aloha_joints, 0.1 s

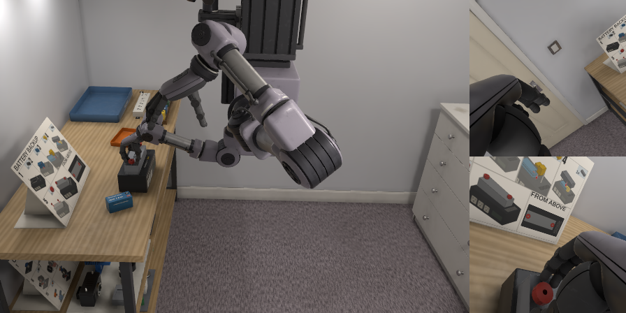R joints 4 4 107 -11 -78 26, 489 -335 152, 0 1 -100, 90 -44 -1, 34, tips 15 22 125, 23 71 125, 5 71 125, -11 40 66, -27 37 59. L joints 56 112 131 -61 91 -143, 220 311 642, 0 0 -100, -100 0 0, 96, tips 15 12 123, 26 -105 124, 5 -106 125, -16 -106 122, -40 -102 103. Torso joints 788. Base. Camera 111 1267 1099, -2 -87 -50, -100 1 4
[0.981, 1.957, 2.287, -1.066, 1.586, -2.489, 1.00, 0.015, 0.012, 0.123, 0.026, -0.105, 0.124, 0.005, -0.106, 0.125, -0.016, -0.106, 0.122, -0.040, -0.102, 0.103, 0.071, 0.077, 1.862, -0.194, -1.356, 0.459, 0.36, 0.015, 0.022, 0.125, 0.023, 0.071, 0.125, 0.005, 0.071, 0.125, -0.011, 0.040, 0.066, -0.027, 0.037, 0.059, 0.788, 0.000, 0.000, 0.000]

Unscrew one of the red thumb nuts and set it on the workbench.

[0.981, 1.956, 2.287, -1.066, 1.586, -2.488, 1.00, 0.015, 0.012, 0.123, 0.026, -0.105, 0.124, 0.005, -0.106, 0.125, -0.016, -0.106, 0.122, -0.040, -0.102, 0.103, 0.154, -0.059, 1.718, -0.567, -1.472, 0.888, 0.35, 0.015, 0.022, 0.125, 0.022, 0.072, 0.126, 0.005, 0.072, 0.125, -0.011, 0.040, 0.066, -0.027, 0.037, 0.059, 0.788, 0.000, 0.000, 0.000]
